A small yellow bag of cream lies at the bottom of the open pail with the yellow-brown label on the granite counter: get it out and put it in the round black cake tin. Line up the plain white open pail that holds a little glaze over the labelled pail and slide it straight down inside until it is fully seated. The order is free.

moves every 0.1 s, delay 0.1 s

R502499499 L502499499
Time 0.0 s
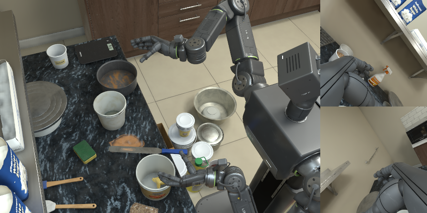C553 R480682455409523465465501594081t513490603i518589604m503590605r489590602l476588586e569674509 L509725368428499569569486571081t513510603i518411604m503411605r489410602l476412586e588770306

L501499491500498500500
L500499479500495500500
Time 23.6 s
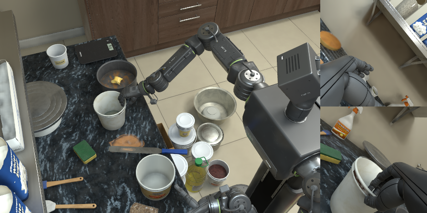C553 R460777471467594498406467496006t513530605i518548606m503548605r489549603l476550592e553714514 L507725337412499547547487587081t513510603i518411604m503411605r489410602l476412586e600767295

Rt500507498i500495498m500498499r500497499l501494500
Rt502519493i499490496m500496498r501496499
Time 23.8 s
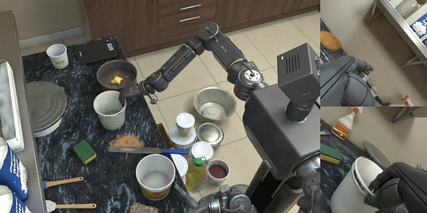C553 R461777471467594498406467496005t513529605i518547606m503546606r489550603l476546592e553714514 L507725337412499547547487587081t513510603i518411604m503411605r489410602l476412586e600767295

Rt503528487i499485494m500494496r501495498
R502498500t504527486i499484493m501493496
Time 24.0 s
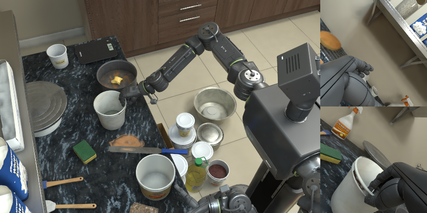C553 R461777471467594499406467496000t513534604i517547606m503546606r489549603l477542592e553714514 L507725337412499547547487587081t513510603i518411604m503411605r489410602l476412586e600767295

R502491500t503526486i499482492m501492495r500495498l500499500
R501481499m501492496
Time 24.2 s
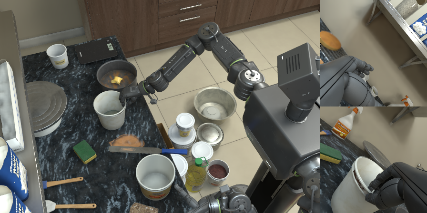C553 R461777471467594499406467496000t513534604i518546606m503545605r490548603l477542592e553714514 L507725337412499547547487587081t513510603i518411604m503411605r489410602l476412586e600767295

R502470497t503527486
R504464494t504527486
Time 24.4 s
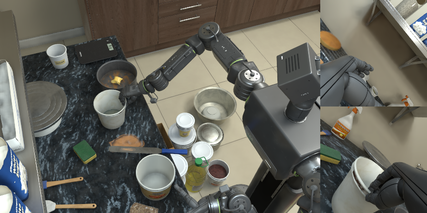C553 R461775471467594499406467496000t513534604i516545605m504545605r489548602l477542592e554714514 L507725337412500547547487587081t513510603i518411604m503411605r489410602l476412586e600767295

R506462493
R506465492
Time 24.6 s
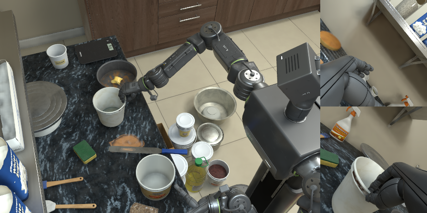C553 R461767470467594498406467496000t513534604i516545605m504545605r489548602l477541592e557713515 L507725337412499547547487587081t513510603i518411604m503411605r489410602l476412586e600767295

R505475495
R503487497
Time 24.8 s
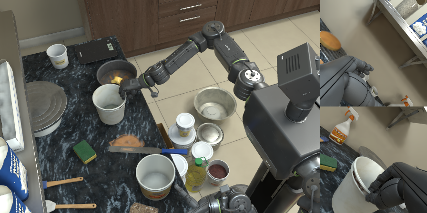C553 R462761469467594499406467496000t513534604i516545605m504545605r489548602l477541592e558713515 L507725337412499547547487587081t513510603i518411604m503411605r489410602l476412586e600767295

hold
hold
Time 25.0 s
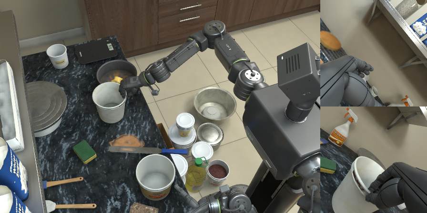C553 R462760468467594499406467496000t513534604i516545605m504545605r489548602l477541592e558713515 L507725337412499547547487587081t513510603i518411604m503411605r489410602l476412586e600767295

hold
R506493492500495501500
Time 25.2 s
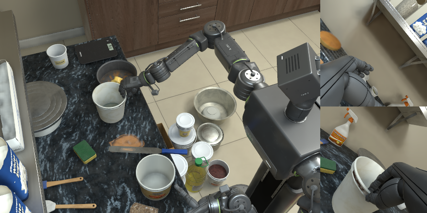C553 R462760468467594499406467496000t513534604i516545605m504545605r489548602l477541592e558713515 L507725337412500547547487587081t513510603i518411604m503411605r489410602l476412586e600767295

R512487485500490500500e507503501
R518481477500485500500
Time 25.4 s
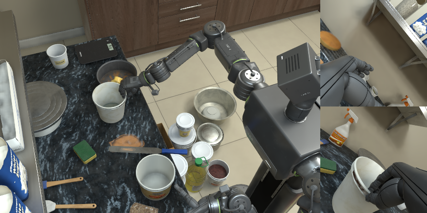C553 R463759468467594498406467495000t513534604i516545605m504545605r489548602l477541592e558713516 L507725337412499547547487587081t513510603i518411604m503411605r489410602l476412586e600767295

R522477472500482500500
R524475469500479499500
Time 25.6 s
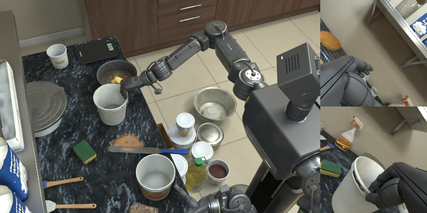C553 R465756464468595495406467487000t513534604i516545605m504545605r489548602l477541592e560714516 L507725337412499547547487587081t513510603i518411604m503411605r489410602l476412586e600767295

R524473467500478499500
R524473466500477499500
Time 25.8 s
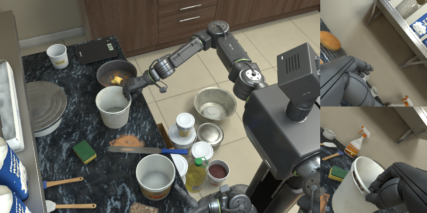C553 R469752459469595492409468476000t513534604i516545605m504545605r489548602l477541592e562713517 L507725337412499547547487587081t513510603i518411604m503411605r489410602l476412586e600767295

R524473466500477499500
R525473467500477499500
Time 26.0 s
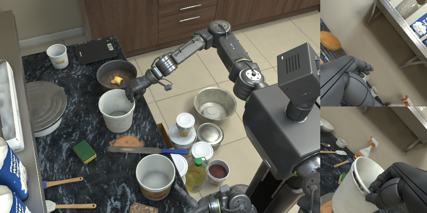C553 R473748453471595488412469463000t513534604i516545605m504545605r489548602l477541592e563713517 L507725337412499547547487587081t513510603i518411604m503411605r489410602l476412586e600767295

R525474466500478499500
R525476465499478499500
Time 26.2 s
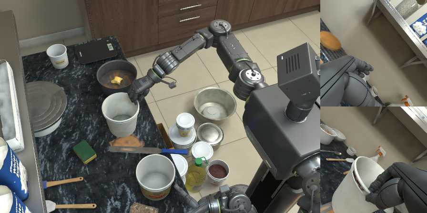C553 R479742445475595484420470448000t513534604i516545605m504545605r489548602l477541592e562712517 L507725337412499547547487587081t513510603i518411604m503411605r489410602l476412586e600767295

R524478463499477499500
R526482459499477499500
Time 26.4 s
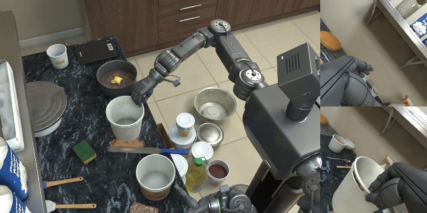C553 R482739441477595481425470441000t513534604i516545605m504545605r489548602l477541592e561712516 L507725337412499547547487587081t513510603i518411604m503411605r489410602l476412586e600767295

R527486454500477499500
R528492450500478499500
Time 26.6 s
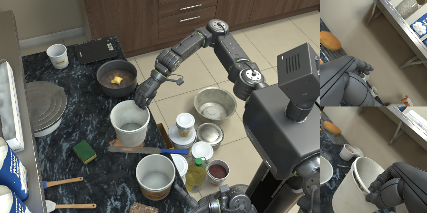C553 R486736434481596478434471431000t513534604i516545605m504545605r489548602l477541592e558711515 L507725337412499547547487587081t513510603i518411604m503411605r489410602l476412586e600767295

R529497447500478499500
R528499447499478499500
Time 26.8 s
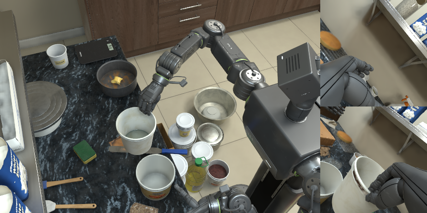C553 R491734425484596476444471422000t513534604i516545605m504545605r489548602l477541592e553710514 L507725337412499547547487587081t513510603i518411604m503411605r489410602l476412586e600767295

R527500450499480499500e465493480
R522500458499483499500e470493482
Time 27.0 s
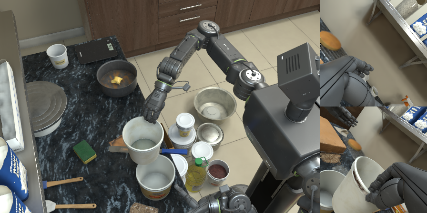C553 R497734413489596474457472414000t513534604i516545605m504545605r489548602l477541592e544709509 L507725337412499547547487587081t513510603i518411604m503411605r489410602l476412586e600767295

R517500468499487499500e476493484
R511500482e487495491
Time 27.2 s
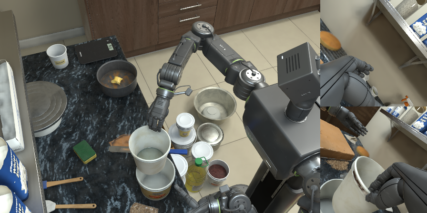C553 R501734406493596473466472410000t513534604i516545605m504545605r489548602l477541592e539708506 L507725337412499547547487587081t513510603i518411604m503411605r489410602l476412586e600766295

R506499492
hold
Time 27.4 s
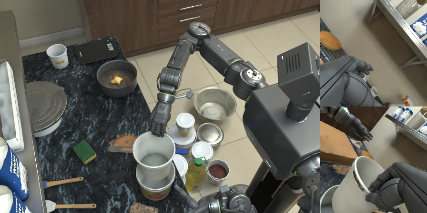C553 R502734403494596472469472409000t513534604i516545605m504545605r489548602l477541592e538707506 L507725337412499547547487587081t513510603i518411604m503411605r489410602l476412586e600766295

hold
hold
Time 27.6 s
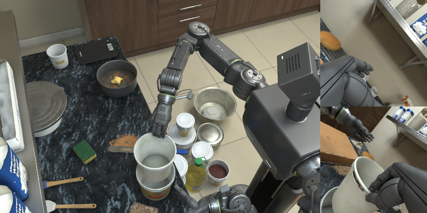C553 R503734403495596472470472409000t513534604i516545605m504545605r489548602l477541592e538707505 L507725337412499547547487587081t513510603i518411604m503411605r489410602l476412586e600766295

hold
hold
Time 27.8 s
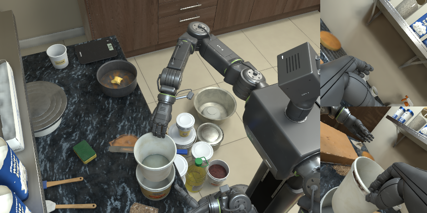C553 R503734403495596472470472409000t513534604i516545605m504545605r489548602l477541592e538707505 L507725337412499547547487587081t513510603i518411604m503411605r489410602l476412586e600766295

hold
R501500500m500494497r501495498
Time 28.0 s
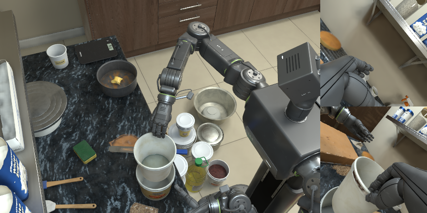C553 R502734403495596472470472409000t513534604i516545605m504545605r489548602l477541592e538707505 L507725337412499547547487587081t513510603i518411604m503411605r489410602l476412586e600766295

hold
hold
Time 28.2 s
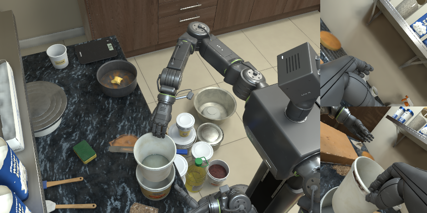C553 R502735403495596472470472409000t513534604i516545605m503545605r489548602l477541592e538707505 L507725337412499547547487587081t513510603i518411604m503411605r489410602l476412586e600766295

hold
R502507500
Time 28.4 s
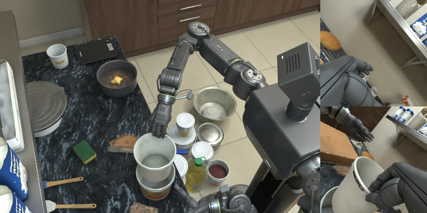C553 R502735403495596472470472409000t513534604i516545605m503545605r489548602l477541592e538707505 L507725337412499547547487587081t513510603i518411604m503411605r489410602l476412586e600766295

R502517500499500501500
R502527500
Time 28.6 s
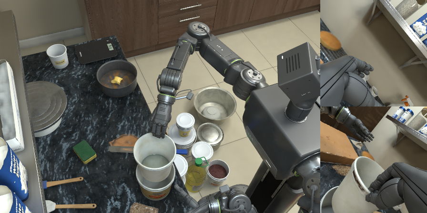C553 R502736403495596472470472409000t513534604i516545605m503545605r489548602l477541592e538707506 L507725337412499547547487587081t513510603i518411604m503411605r489410602l476412586e600766295

R502533500
R502537500
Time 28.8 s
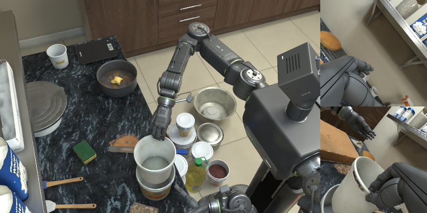C553 R502742403494596472470471409000t513534604i516545605m503545605r489548602l477541592e538709506 L507725337412499547547487587081t513510603i518411604m503411605r489410602l476412586e600766295

R502539500
R502539499
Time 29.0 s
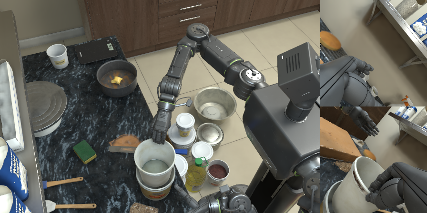C553 R502749403494596471470471409000t513534604i516545605m503545605r489548602l477541592e538710506 L507725337412499547547487587081t513510603i518411604m503411605r489410602l476412586e600766295

R502538499
R502535500
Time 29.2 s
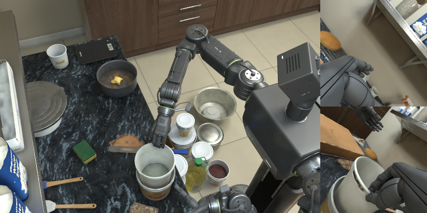C553 R502756403494596472470471409000t513534604i516545605m503545605r489548602l477541592e537712505 L507725337412499547547487587081t513510603i518411604m503411605r489410602l476412586e600766295

R502530500501500500500
R501524500502500500500
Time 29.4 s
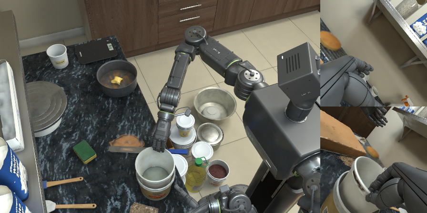C553 R502761403494596471470471409000t513534604i516545605m503545605r489548602l477541592e537712505 L507725337412499547547487587081t513510603i518411604m503411605r489410602l476412586e600766295

R501520499503500500500
R501518499503500500500
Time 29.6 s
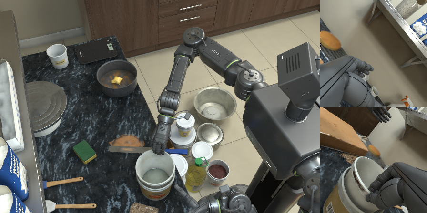C553 R502766403495596473470472409000t513534604i516545605m503545605r489548602l477541592e536713504 L507725337412499547547487587081t513510603i518411604m503411605r489410602l476412586e600766295

R502516499503500499500
hold
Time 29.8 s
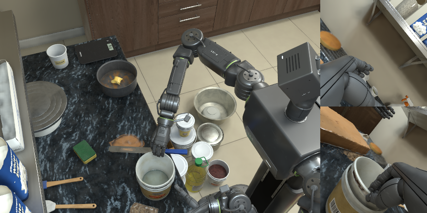C553 R502770403495597475470475408000t513534604i516545605m503545605r489548602l477541592e534715503 L507725337412499547547487587081t513510603i518411604m503411605r489410602l476412586e600766295

R502504500
hold
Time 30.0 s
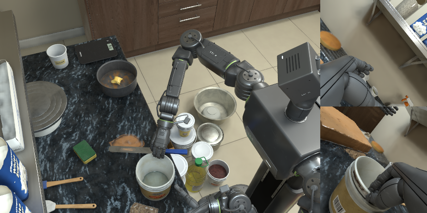C553 R503772403496597476469476408000t513534604i516545605m503545605r489548602l477541592e534715502 L507725337412499547547487587081t513510603i518411604m503411605r489410602l476412586e600766295

hold
R501499500
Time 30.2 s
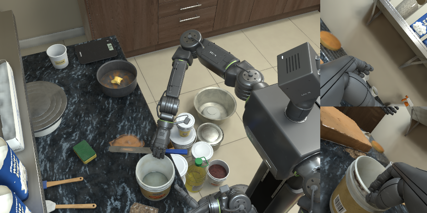C553 R503772403496597476469476408000t513534604i516545605m503545605r489548602l477541592e534715502 L507725337412499547547487587081t513510603i518411604m503411605r489410602l476412586e600766295

hold
hold
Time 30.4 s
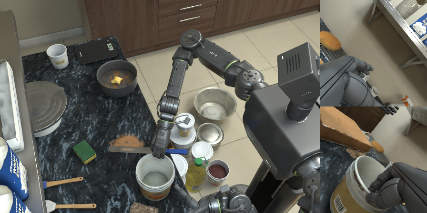C553 R503772403496597476469476408000t513534604i516545605m503545605r489548602l477541592e534715502 L507725337412499547547487587081t513510603i518411604m503411605r489410602l476412586e600766295

hold
hold
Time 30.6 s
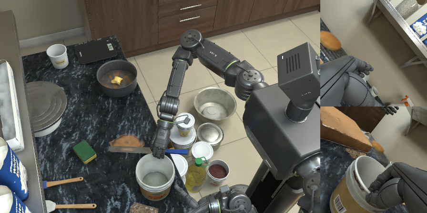C553 R503772403496597476469476408000t513534604i516545605m503545605r489548602l477541592e534715502 L507725337412499547547487587081t513510603i518411604m503411605r489410602l476412586e600766295

hold
hold
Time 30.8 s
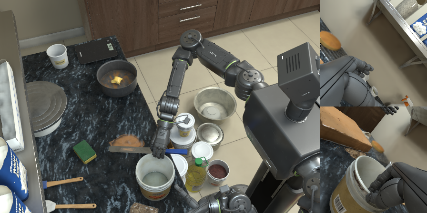C553 R503772403496597476470476408000t513534604i516545605m503545605r489548602l477541592e534715502 L507725337412499547547487587081t513510603i518411604m503411605r489410602l476412586e600766295

hold
hold
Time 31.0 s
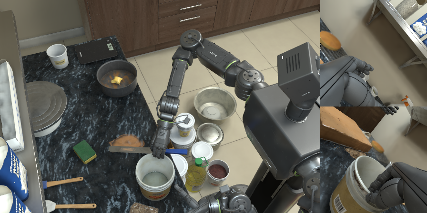C553 R503772403496597476469476408000t513534604i516545605m503545605r489548602l477541592e534715502 L507725337412499547547487587081t513510603i518411604m503411605r489410602l476412586e600766295

hold
Rt502514494i500491497m500497499r500498499
R501498500t501500500i500499500m500499500r500499500
